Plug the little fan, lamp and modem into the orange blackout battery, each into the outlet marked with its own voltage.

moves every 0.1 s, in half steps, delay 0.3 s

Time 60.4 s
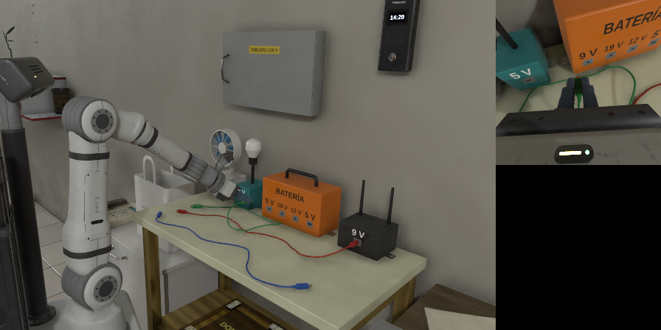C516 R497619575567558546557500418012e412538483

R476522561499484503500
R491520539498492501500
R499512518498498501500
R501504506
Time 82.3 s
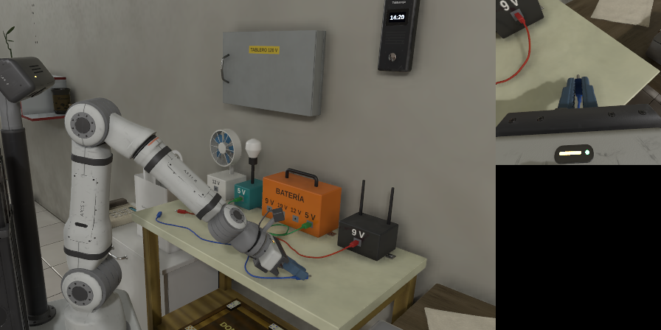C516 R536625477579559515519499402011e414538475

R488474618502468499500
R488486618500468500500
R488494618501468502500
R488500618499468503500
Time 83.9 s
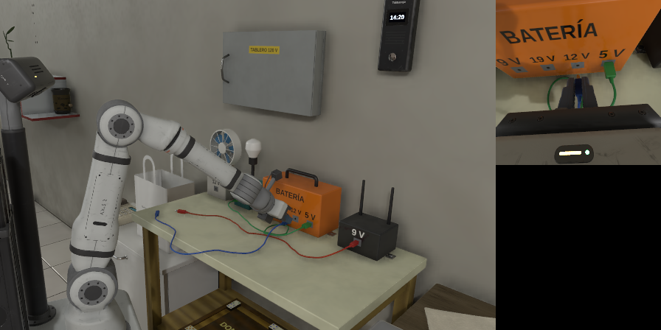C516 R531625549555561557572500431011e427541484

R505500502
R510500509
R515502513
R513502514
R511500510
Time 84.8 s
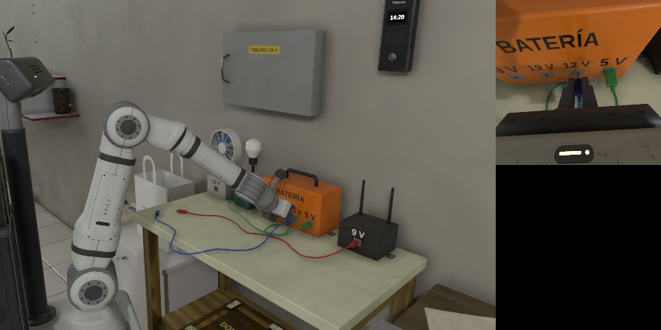C516 R535625552555561557572500430011e431542486

R512500512
R517500514
R518500516
hold
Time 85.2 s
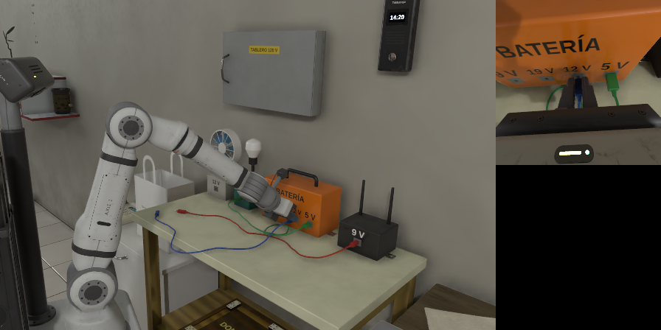C516 R536625553554562557572500431011e432542487

R513500510501502497500
hold
hold
R506500504
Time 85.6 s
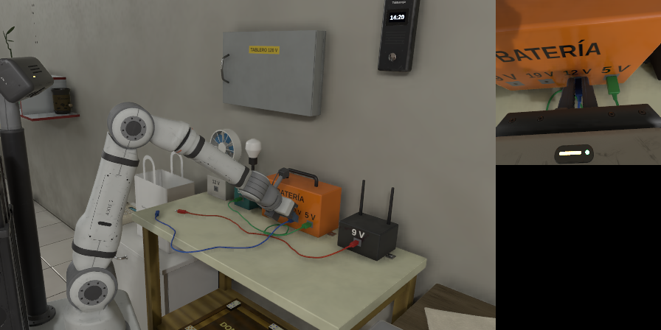C516 R537625554554562556572500430011e433542488

R502500499
R499500498
R499500498500500500500
hold
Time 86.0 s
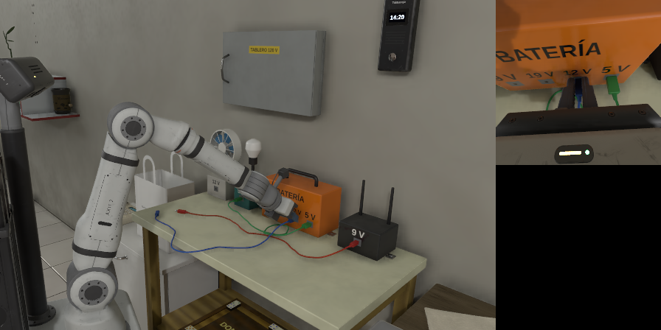C516 R537625554555562556572500430011e433542488

hold
hold
R501500497500500500521
hold
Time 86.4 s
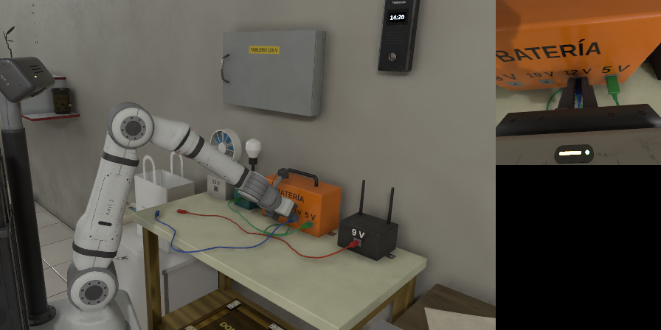C516 R537625554555562556572500430011e432542487

R499500498
hold
hold
hold
R497492497
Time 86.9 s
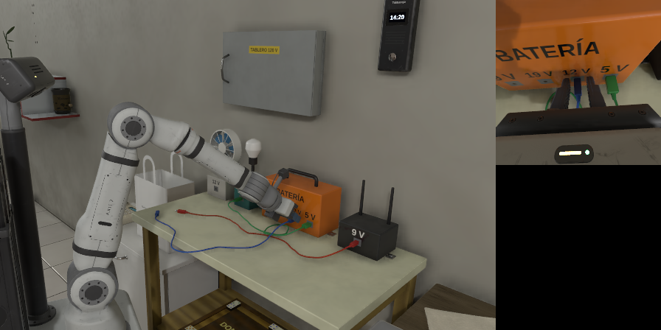C516 R537626554555562557572500430031e432542487

R489482494501500497500
R469468494503496497500
R445458500503490497500
R431458508501480497500
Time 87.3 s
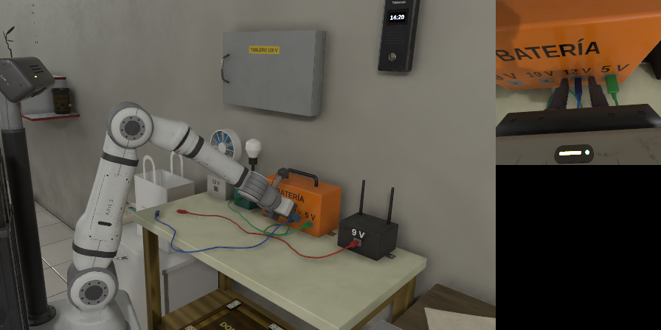C516 R536625554555561557572500430032e432542487

R428470516500468500500
R433484521499462503500
R435490522499460503500
R435492522499458503500
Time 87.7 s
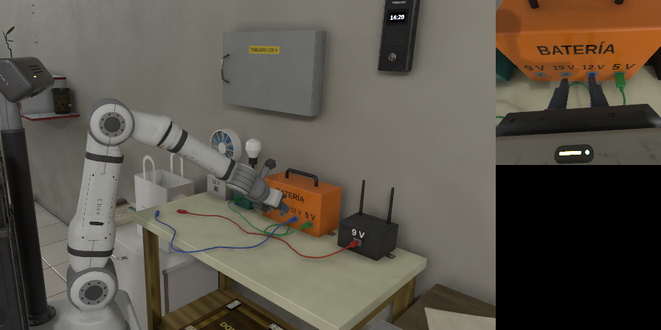C516 R523617554549559564580499440032e421539482

R437494521499458503500
R440496522498458501500
R438496523498458501500
R438498523498460501500
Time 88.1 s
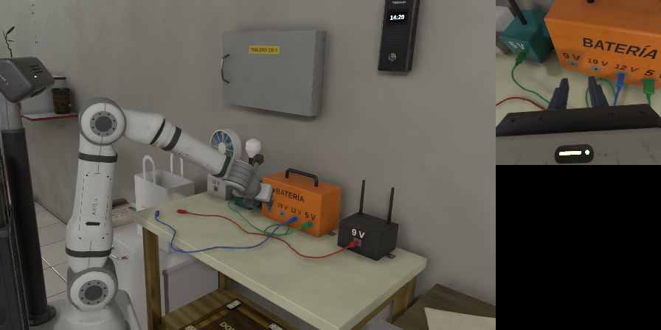C516 R510615559528561575594500465032e418539481

R438498523499460503500
R438498523501460502500
R439500520501458502500
R437500521500458500500
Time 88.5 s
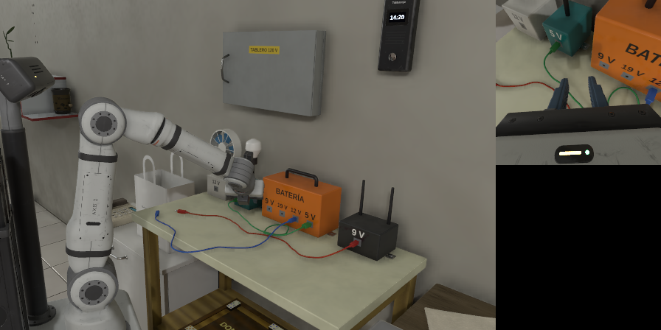C516 R499614563509562578599499489032e418539481

R439502520498458501500
R439502520500460500500
R439502520501460502500
R438504523501460502500
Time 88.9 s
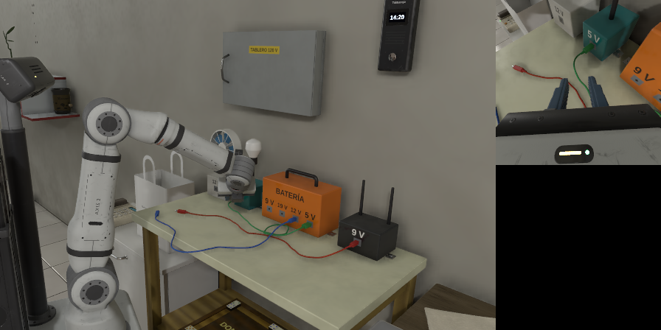C516 R487614567486562577598500518032e420539483

R440506522500460500500
R439506520500460500500
R438508518500458500500
R439512520501458502500
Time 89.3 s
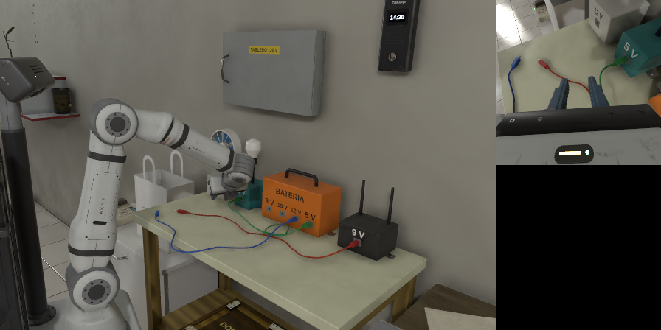C516 R472615572462562569588500548032e424540487

R439512520501460502500
R441516519501462502500
R441524519500464500500
R451530517500472500500
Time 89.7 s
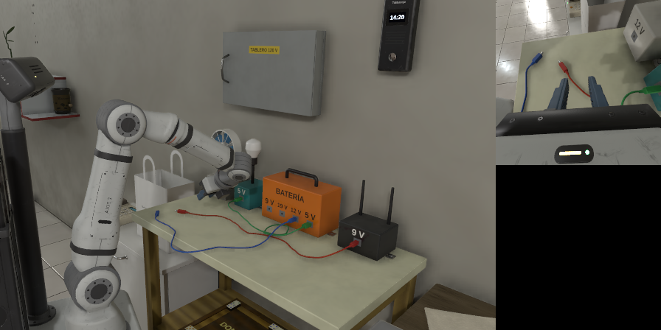C516 R460617576444561556570500571032e427542492

R465530511500484500500
R483522505500492500500
R494512502
R498504501
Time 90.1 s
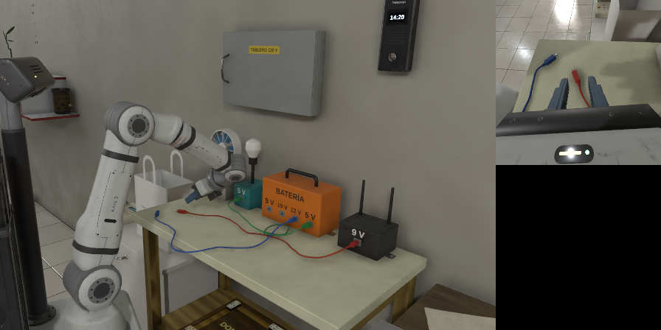C516 R450623579434562543555500583032e429543497

hold
hold
R491500504
R480502509
R468512516
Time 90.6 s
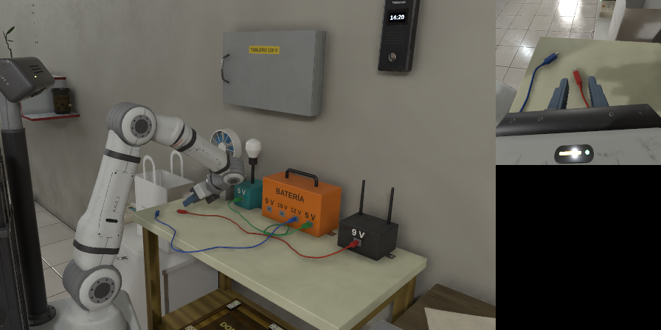C516 R449624579434562543554500584032e430543498

R464522518
R468528516500498500500
R481532511
R492530506
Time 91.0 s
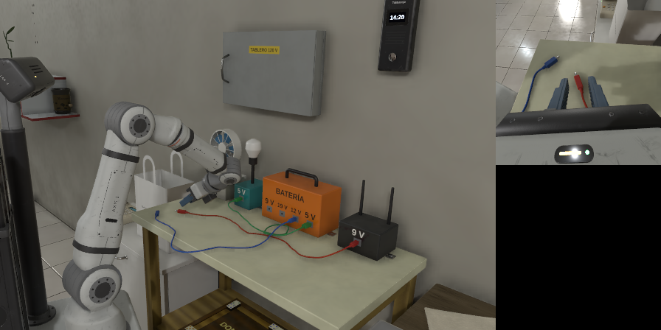C516 R445625581434562543554500584032e429543498

R496522502
R497510499
hold
hold
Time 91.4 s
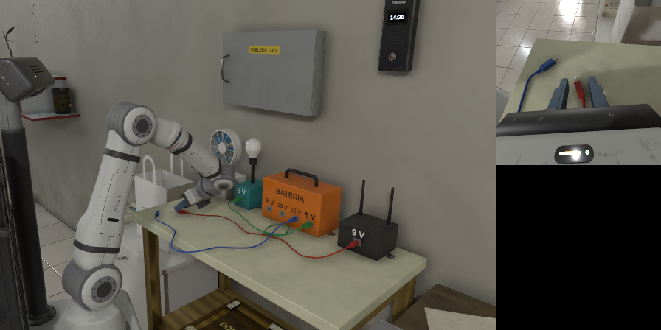C516 R441632583433562542553500585032e429544501

hold
R500500500500500500468
hold
hold
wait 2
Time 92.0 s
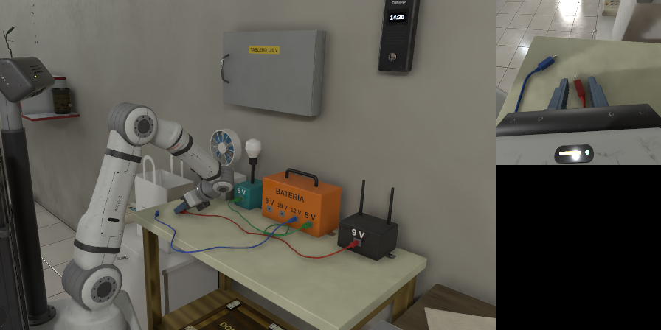C516 R441633583433562542553500585031e430544502

hold
hold
hold
hold
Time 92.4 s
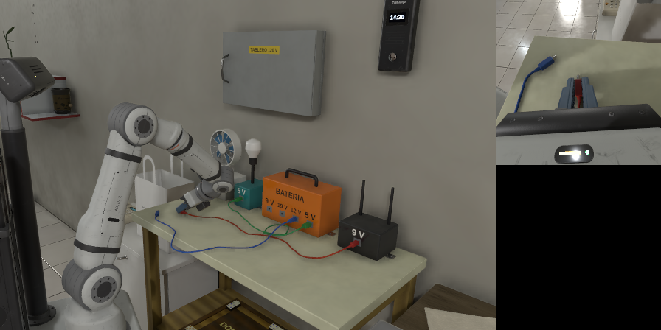C516 R441633583433562542553500585011e430544502

hold
R504486500500502500500
R510472498500504500500
R524460494500512500500
R535456491500524500500
R544458490500532500500
R545466487500538500500
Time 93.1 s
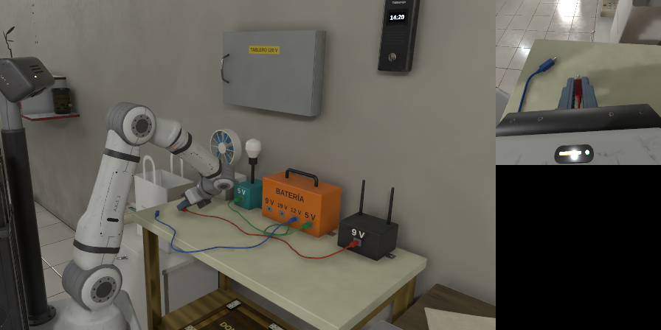C516 R443628583435562544556500583011e428543499

R547476488500540500500
R549480487500540500500
R550482489500538500500
R550484489499538498500
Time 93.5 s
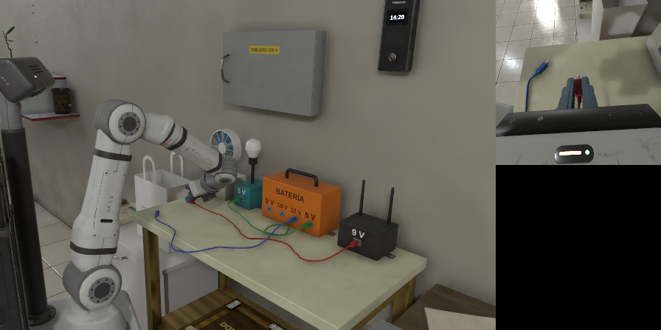C516 R452621581448561559575500566011e423541491

R551488487499540498500
R551490487502540499500
R553492486502540499500
R553494486500540500500
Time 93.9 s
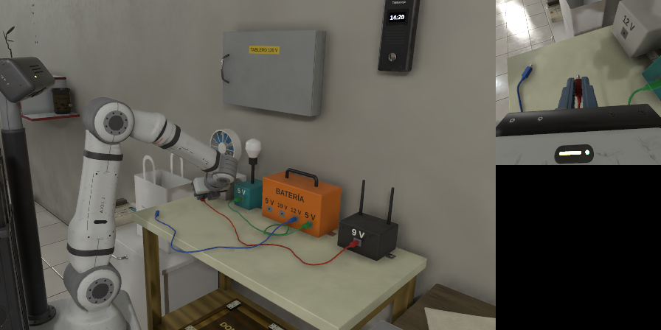C516 R461618579463562570588500547011e420540487

R553494486499540498500
R551496487499540498500
R551498487502540499500
R553500486502540499500
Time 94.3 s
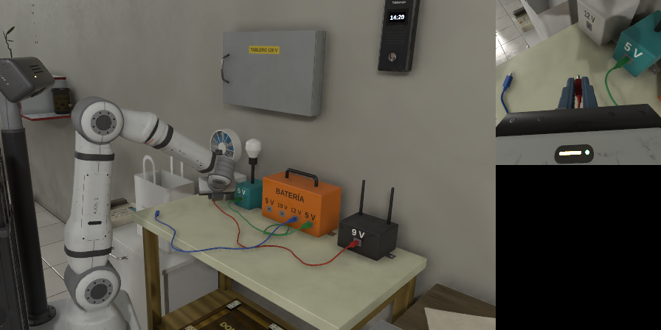C516 R472617576484561577598500520011e415539482

R555502485502540499500
R553504486502540499500
R553504486501540497500
R551506487499538498500
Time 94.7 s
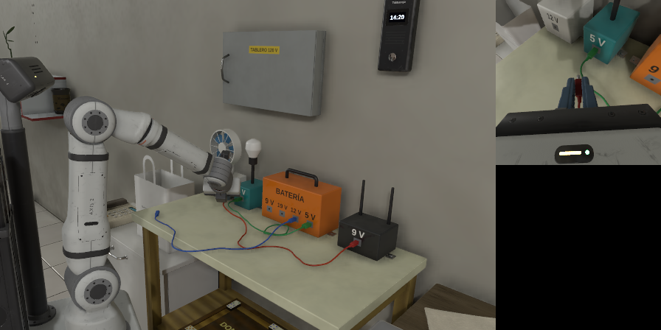C516 R484617573509561579599500489011e411538479

R551506487500538500500
R554508488500540500500
R554512488500540500500
R552512488499540498500
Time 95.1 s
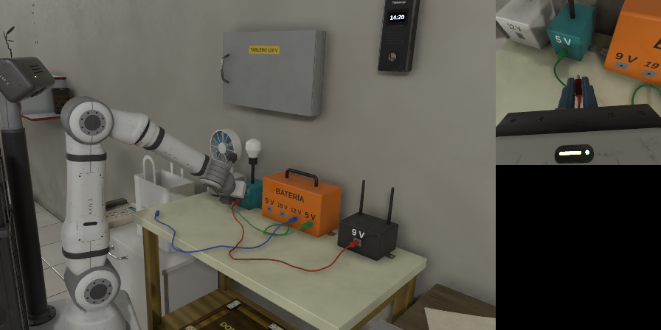C516 R493618570528560575594500466011e411538479

R551518491499536498500
R549520496498532501500
R542524501499522503500
R529520507499512503500
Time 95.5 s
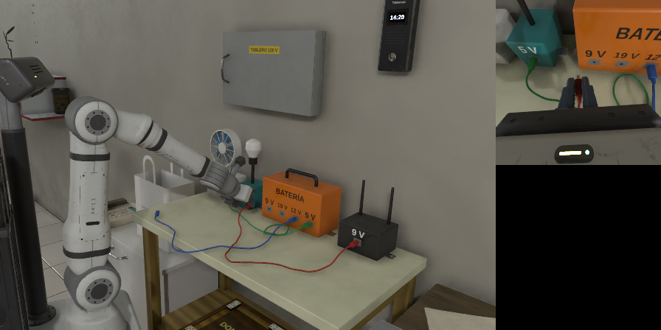C516 R505621567549560563579500439011e414538481

R516512506498506501500
hold
hold
hold
